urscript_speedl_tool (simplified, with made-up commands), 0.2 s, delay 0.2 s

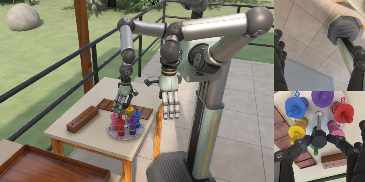R -59 785 1189, -3 100 1, -64 -1 -77, 25, tips 0 -23 145, 23 78 145, 0 20 146, -23 78 145. L 127 537 816, 0 100 0, -18 0 98, 126, tips 0 76 145, 23 -74 147, 0 -74 147, -23 -74 147. Base. Camera 974, 1 50 87, 100 -1 0

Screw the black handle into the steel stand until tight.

right: speedl(in_tool([-0.001, 0.004, -0.004, -0.02, 0.04, 0.02]), a=5)
right: rq_move(234)
right: set_thumb([0.000, 0.000, 0.000])
right: set_index([0.000, 0.000, 0.000])
right: set_middle([0.000, 0.000, 0.000])
right: set_ring([0.000, 0.000, 0.000])
left: speedl(in_tool([0.000, 0.000, 0.000, 0.00, 0.00, 0.00]), a=5)
left: rq_move(0)
left: set_thumb([0.000, 0.000, 0.000])
left: set_index([0.000, 0.000, 0.000])
left: set_middle([0.000, 0.000, 0.000])
left: set_ring([0.000, 0.000, 0.000])
set_base([0.000, 0.000, 0.00])
